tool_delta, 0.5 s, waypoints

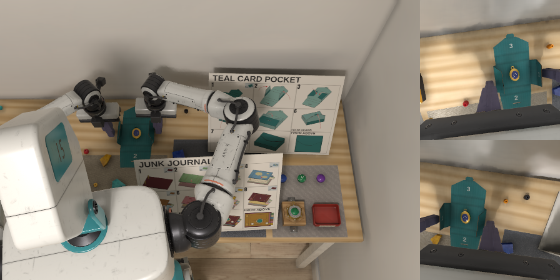R -187 1310 672, -6 100 -3, 100 6 0, 0. L -353 1311 661, 6 100 0, 100 -6 0, 0. Base. Camera 2151, -1 90 43, 100 1 0

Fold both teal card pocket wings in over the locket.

R510482459496495501535 L423531489503499500501
